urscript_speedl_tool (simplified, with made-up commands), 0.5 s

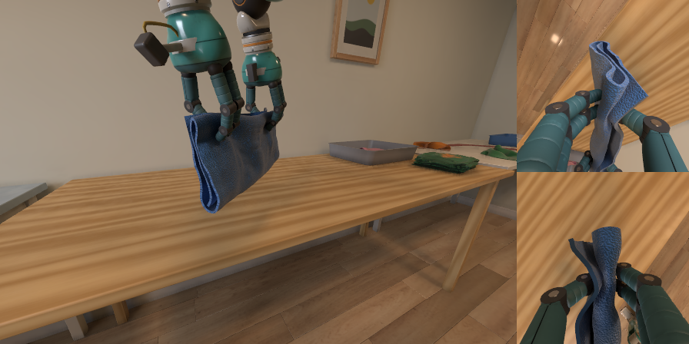R 22 16 469, 14 94 32, 88 3 -48, 2, tips 0 -10 146, 12 9 148, -12 10 148. L -65 21 311, 14 94 31, -88 -3 47, 3, tips 0 14 146, 12 -8 148, -12 -6 148. Base. Head -9 17. Camera 261, 0 30 95, 100 0 0

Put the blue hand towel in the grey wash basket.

right: speedl(in_tool([0.035, -0.007, 0.001, 0.10, 0.02, -0.40]), a=5)
right: rq_move(255)
right: set_thumb([0.000, 0.000, 0.000])
right: set_index([0.000, 0.000, 0.000])
right: set_middle([0.000, 0.000, 0.000])
left: speedl(in_tool([-0.043, -0.063, 0.002, -0.10, -0.02, -0.41]), a=5)
left: rq_move(255)
left: set_thumb([0.000, 0.000, 0.000])
left: set_index([0.000, 0.000, 0.000])
left: set_middle([0.000, 0.000, 0.000])
set_base([0.000, 0.000, 0.000])
set_head([0.00, 0.00])
